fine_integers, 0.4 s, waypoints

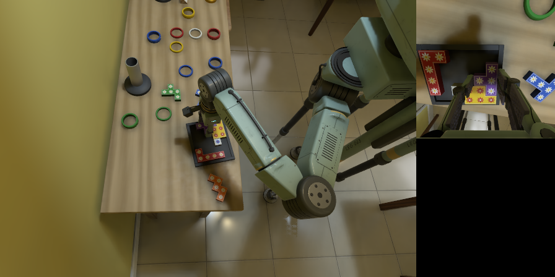R 598 20 35, 0 0 -100, 15 -99 0, 46. Base. Camera 699 395 809, -12 -39 -91, -99 9 9
59799,2019,3474,31308,2322,-32,4624,0,0,0

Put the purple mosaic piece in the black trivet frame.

59795,2033,3351,31308,2325,-13,5642,-12,5,0
